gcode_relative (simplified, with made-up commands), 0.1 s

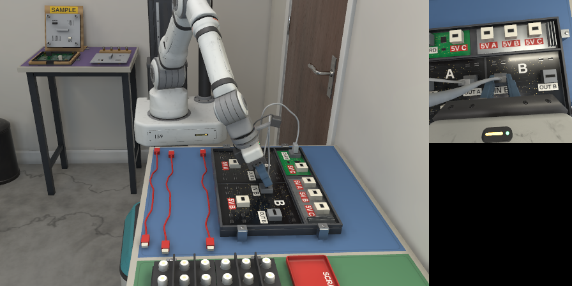R 633 241 880, 3 45 -89, 100 -6 1, 25. Base. Camera 1584 -25 1460, -89 12 -44, 12 99 2

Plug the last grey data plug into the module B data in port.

G91 G1 X0.0 Y0.0 Z-2.5 A0.0 B0.0 C0.0 S0.4
